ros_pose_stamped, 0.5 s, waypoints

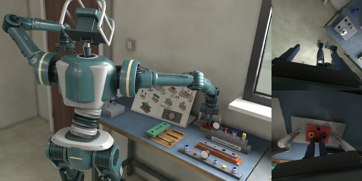R 380 -649 850, -1 0 -100, -16 -99 0, 15. L 365 269 1161, 0 0 -100, 0 -100 0, 110. Base. Camera -1137 -439 1597, 92 16 -36, 18 -98 5
right_pose: {position: {x: 0.3800, y: -0.6486, z: 0.8496}, orientation: {x: -0.997, y: 0.081, z: 0.003, w: 0.002}}
right_gripper: {position: 0.0146}
left_pose: {position: {x: 0.3649, y: 0.2689, z: 1.1607}, orientation: {x: 1.000, y: 0.000, z: 0.000, w: 0.000}}
left_gripper: {position: 0.1100}
base: {forward: 0.0000, left: 0.0000, turn_left: 0.000}

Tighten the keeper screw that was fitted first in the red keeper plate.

right_pose: {position: {x: 0.3800, y: -0.6486, z: 0.8596}, orientation: {x: -0.997, y: 0.082, z: 0.003, w: 0.001}}
right_gripper: {position: 0.0147}
left_pose: {position: {x: 0.3648, y: 0.2689, z: 1.1613}, orientation: {x: 1.000, y: 0.000, z: 0.000, w: 0.000}}
base: {forward: -0.0001, left: -0.0002, turn_left: 0.001}
